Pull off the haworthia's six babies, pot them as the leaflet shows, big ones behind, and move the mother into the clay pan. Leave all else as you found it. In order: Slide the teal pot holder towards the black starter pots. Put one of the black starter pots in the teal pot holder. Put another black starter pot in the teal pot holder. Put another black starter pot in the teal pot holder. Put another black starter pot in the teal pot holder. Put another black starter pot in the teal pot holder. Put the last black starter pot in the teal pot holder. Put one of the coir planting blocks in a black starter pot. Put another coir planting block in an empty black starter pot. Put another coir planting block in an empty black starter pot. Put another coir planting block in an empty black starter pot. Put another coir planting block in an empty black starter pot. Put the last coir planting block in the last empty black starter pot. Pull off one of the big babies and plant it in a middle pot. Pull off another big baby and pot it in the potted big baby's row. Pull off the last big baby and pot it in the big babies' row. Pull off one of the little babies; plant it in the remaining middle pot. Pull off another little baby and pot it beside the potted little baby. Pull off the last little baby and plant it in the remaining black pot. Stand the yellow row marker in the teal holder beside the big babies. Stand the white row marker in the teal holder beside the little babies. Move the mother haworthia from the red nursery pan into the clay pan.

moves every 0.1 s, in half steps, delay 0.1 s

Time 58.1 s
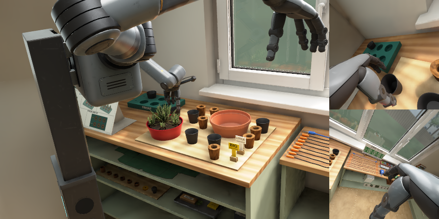C524 R570555436500600500590500544096t517487622i529606623m506607625r482607621e468521388 L499665640500600499535500406075t517500624i528409625m506406625r487460567e433566624

L500520500t500496500i500505500m500505500
L500510500t500496500i500505500m500505500
Lt500496500i500505500m500505500
Lt500497500i500505500m500505500
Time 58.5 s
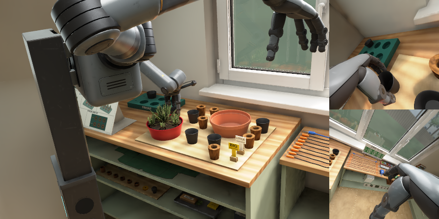C524 R570555436500600500590500544096t517487622i529606623m506607625r482607621e468521388 L499670640500600500535500406064t517495624i527415625m506412625r487460567e435569623

Lt500496500i500505500m500505500
Li500505500m500505500
Lt500496500i500505500m500505500
Lt500501500i500500499m500505500
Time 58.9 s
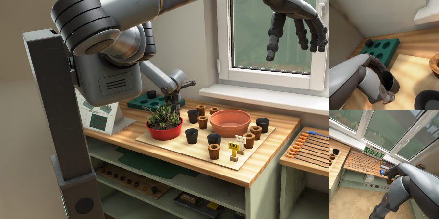C524 R570555436500600500590500544096t517487622i529606623m506607625r482607621e468521388 L499670639500600500535500406055t517491624i526421625m506418625r487460567e434569623

Li500499500m500506500
Lt500499500i500501500m500501500
L500496500t500493500i500503500m500501499r500500499
L500482500t500488500i500506500m500502499r500500497
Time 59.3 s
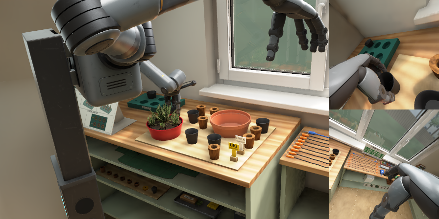C524 R570555436500600500590500544096t517487622i529606623m506607625r482607621e468521388 L499670639500600500535500406054t517493624i526421625m506423625r487460567e434569623

L500462500t500488499m500504498
L499446503i500505499m500505499r500500497e488464510
L494442506t501489499i499507499m500507499r500500497
L478456524500494500500r500500497
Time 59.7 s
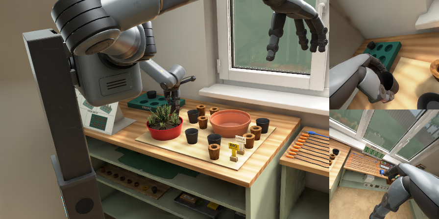C524 R570555436500600500590500544096t517487622i529606623m506607625r482607621e468521388 L499662640500600500535500406050t517489624i526423625m506422624r487460564e432564625

L460474544500486500500r500500497
L445486564501480502500
L437492579503474501500m500505499r500499497
L435496586503470501500
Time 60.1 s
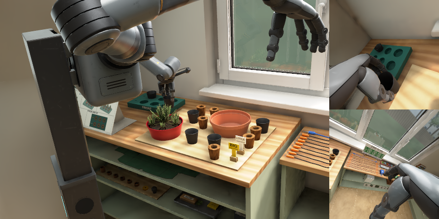C524 R570555435500600500590500544096t517487622i529606623m506607625r482607621e468521388 L491655649500600500543500410049t517489624i526424625m506423625r487460560e426557626

L436498588503468501500e485482500
L438498589500470500500r500499498
L438498589500472500500
L436500588500472500500
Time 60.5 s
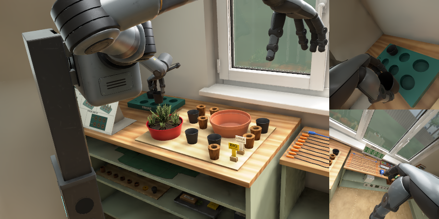C524 R570555436500600500590500544096t517487622i529606623m506607625r482607621e468521388 L477655668499600501563501422049t517489624i526424625m506423625r487458557e422554626

L435502586499474498500
L433506580499478498500
L435510573500482500500
L450516554500488500500
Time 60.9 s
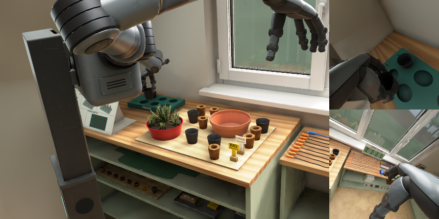C524 R570555436500600500590500544096t517487622i529606623m506607625r482607621e468521388 L462656687500600500577500436049t517489624i526424625m506423625r486458556e421556626

L469520533e510514499
L486514515
hold
hold
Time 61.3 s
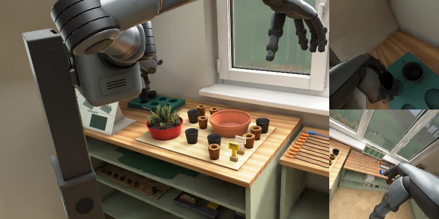C524 R570555436500600500590500544096t517487622i529606623m506607625r482607621e468521388 L454659696500600499580499440049t517489624i526424625m506423625r486458556e423559626

hold
L499512503
L499526504
L501536502
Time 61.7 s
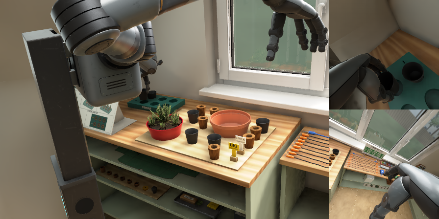C524 R570555435500600500590500544096t517487622i529606623m506607625r482607621e468521388 L454660696500600500580500440049t517489624i526424625m506423625r486458556e423560625

L501536502502500499500
L500530500
L500520500
L500510500
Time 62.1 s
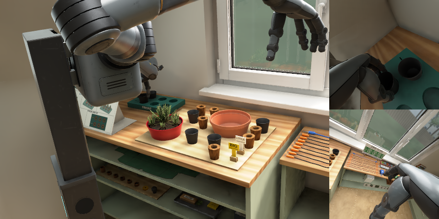C524 R570555436500600500590500544096t517487622i529606623m506607625r482607621e468521388 L454668696500600500580500440049t517489624i526424625m506423625r486458556e426565624

hold
hold
L500502500t501492499i500504499m500504499
Lt500497500i500501500m500501500
Lt500501500i500499500m500499500
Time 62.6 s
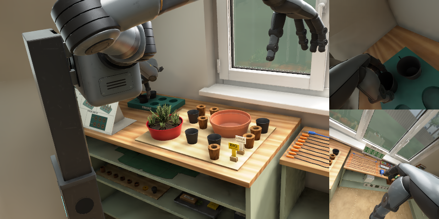C524 R570555436500600500590500544096t517487622i529606623m506607625r482607621e468521388 L454669696500600500580500440049t517489624i526424624m506423625r486458556e427567624

Lt500501500i500499500m500498500
Lt500501500i500498500m500498500
L500496500t500502500i500498500m500498500
L500480500t500505500i501493500m500493500r500501502
L501464497t500510500i501487500m500488500r500501505
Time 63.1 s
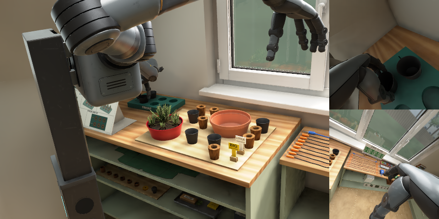C524 R570555436500600500590500544096t517487622i529606623m506607625r482607621e468521388 L454669696500600500580500440055t517492624i526421625m506420625r486458556e427567624

L507456489500502500500t500514500i502483500m500484500r500502506
L515456476498506501500i501487500m500487500r500501506
L531460452498514501500t500504500i501493500r500501505
L548466432500520500500r500500504
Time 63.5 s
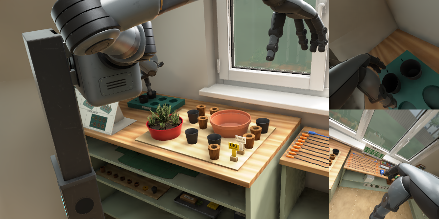C524 R570555436500600500590500544096t517487622i529606623m506607625r482607621e468521388 L456660693500600500579500438085t516506624i528404625m506404625r487460562e423559625

L557472423500526500500e486464502
L564478419500530500500e494472502
L569486419498532501500
L571494421498534501500
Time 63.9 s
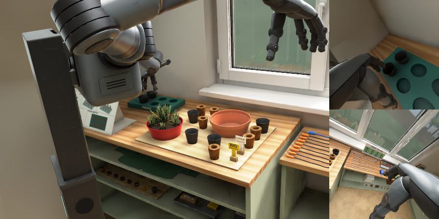C524 R570555435500600500590500544096t517487622i529606623m506607625r482607621e468521388 L468654677500600501566501425087t517505624i528401625m506401625r487460566e419552626

L572498424500534500500
L573500426500534500500
L575502426498534501500
L576504423497534499500e530516501
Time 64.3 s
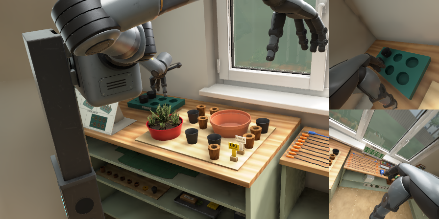C524 R570555436500600500590500544096t517487622i529606623m506607625r482607621e468522388 L486653658499600501541501409087t517505624i528401625m506401625r487460566e423555626

L575504426499532498500e534518500
L577502425500532500500e539524498
L575502426498530501500e545526496
L576500428498526501500e546528494
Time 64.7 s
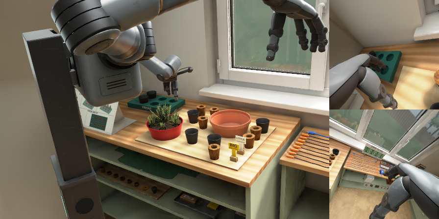C524 R570555436500600500590500544096t517487622i529606623m506607625r482607621e468521388 L501653643500600501520501402087t517505624i528401625m506401625r487460566e429558626

L572502431500524500500e549530491
L569504434500520500500e551528488
L551512450499512498500e543524489
L533516471499506498500
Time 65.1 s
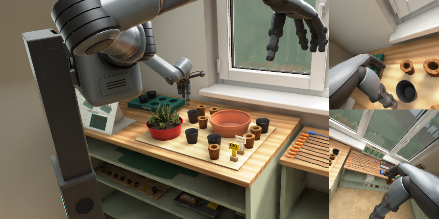C524 R570555436500600500590500544096t517487622i529606623m506607625r482607621e468521388 L517654628499600500502500400087t517505624i528401625m506401625r487460566e440564624

L512514486
hold
L498500501
hold
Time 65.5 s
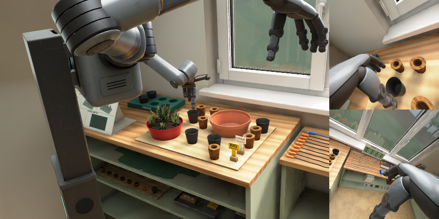C524 R570555435500600500590500544096t517487622i529606623m506607625r482607621e468522388 L522656624500600500499500400087t517505624i528402625m506401625r487460566e444567623

hold
hold
L500512500t500496500i500505500m500504500
L500524500
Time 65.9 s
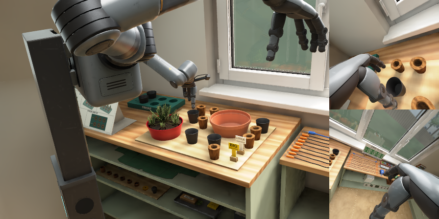C524 R570555435500600500590500544096t517487622i529606623m506607625r482607621e468522388 L522656624500600500499500400087t517505624i528402625m506401625r487460566e444567623

L500534500t500496500i500504500m500504500
L503538501t500497500i500504500m500504500
L502540499t500497500i500504500m500504500
L500538500t500497500i500504500m500505500
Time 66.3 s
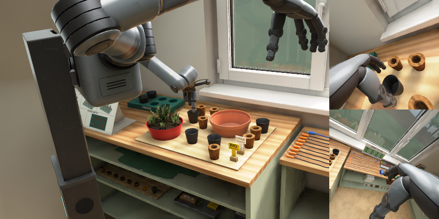C524 R570555436500600500590500544096t517487622i529606623m506607625r482607621e468522388 L522663624500600500499500400077t517500624i528407625m506406625r487460566e445571621

L500530500t500497500i500504500m500505500
L500518500t500497500i500504500m500505500
L500508500t500497500i500504500m500505500
Lt500497500i500504500m500505500
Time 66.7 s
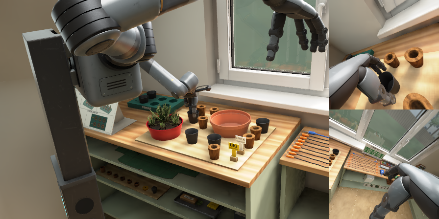C524 R570555436500600500590500544096t517487622i529606623m506607625r482607621e468522388 L522670624500600500499500400068t517497624i527413625m506412625r487460566e446575619

Lt500497500i500505500m500505500
Lt500497500i500505500m500505500
Lt500497500i500505500m500505500
Lt500497500i500505500m500505500
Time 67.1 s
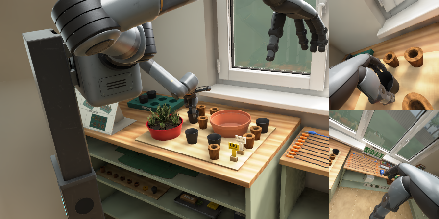C524 R570555436500600500590500544096t517487622i529606623m506607625r482607621e468522388 L522670624500600500499500400058t517493624i527418625m506418625r487460566e446575619

Lt500497500i500505500m500506500
Lt500501500i500505500m500501500
Li500501500m500501500
L500498500t500495500i500501500m500502499
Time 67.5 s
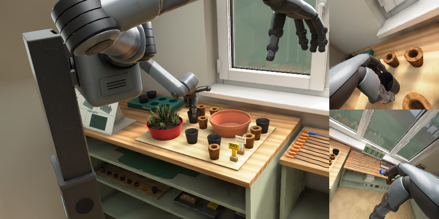C524 R570555436500600500590500544096t517487622i529606623m506607625r482607621e468522388 L522670624500600500499500400053t517492624i526423625m506423625r487460566e446575619

L500484500t500490500i500502500m500505499r500500497e502484506
L500466500t500488499i500504499m500506498
L500450500r500500497
L497444503t501489499i500506499m500507498r500500497
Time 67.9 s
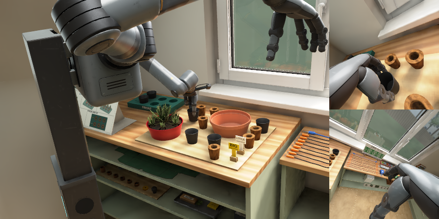C524 R570555436500600500590500544096t517487622i529606623m506607625r482607621e468522388 L522666624500600500499500400051t517491624i526423625m506423625r487460564e446572620

L490456522m500507499r500500497
L482474543r500500497
L473486565500502500500r500500497
L465494582500502500500e460468513
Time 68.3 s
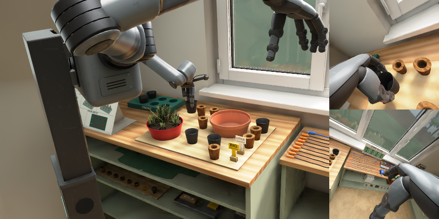C524 R570555435500600500590500544096t517487622i529606623m506607625r482607621e468522388 L520657629500600500499500400049t517490624i526425624m506424625r487460561e441566623

L460498591499502503500r500499498e466468511
L460500591e469474508
L460504591
L458506591500502500500r500499499
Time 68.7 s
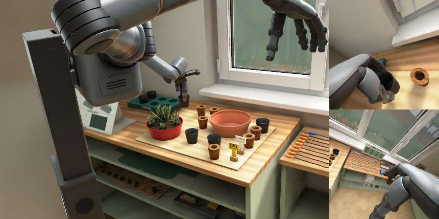C524 R570555436500600500590500544096t517487622i529606623m506607625r482607621e468522388 L512656648499600500497499400049t517490624i526425624m506424625r487459558e434560626

L457506589500504500500
L457504589500506500500
L453504589501508497500
L452502587501508497500e479486500
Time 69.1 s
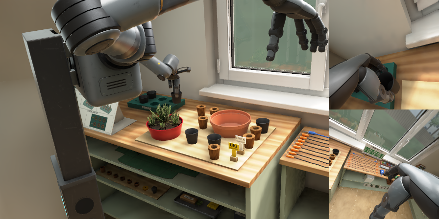C524 R570555436500600500590500544096t517487622i529606623m506607625r482607621e468521388 L502658668498600499494499400049t517490624i526425624m506424625r487458557e428558626

L450500585501508497500e485484500
L449496583501508497500
L443496579502508499500
L447498571
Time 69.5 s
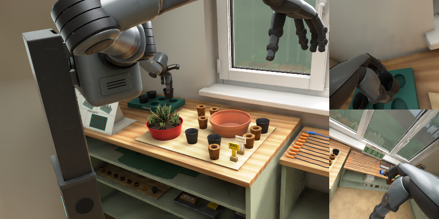C524 R570555436500600500590500544096t517487622i529606623m506607625r482607621e468521388 L491658687499600500488499401049t517490624i526425624m506424625r487458557e424556626

L461504555
L476512535
L488510516
hold
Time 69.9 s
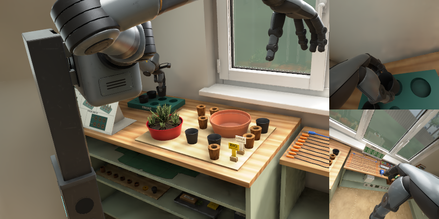C524 R569555436500600500590500544096t517487622i529606623m506607625r482607621e468521388 L482659699499600500486500401049t517490624i526425624m506424625r487458557e424558626

hold
hold
L502512499
L502528499
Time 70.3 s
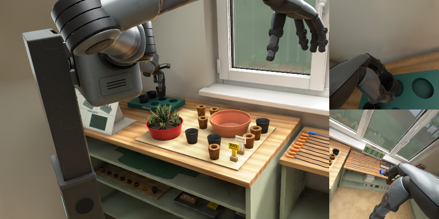C524 R570555435500600500590500544096t517487622i529606623m506607625r482607621e468521388 L482659700499600500486500401049t517490624i526425624m506424625r487458557e424558626

L504538499
L500538500
L500532500
L500522500
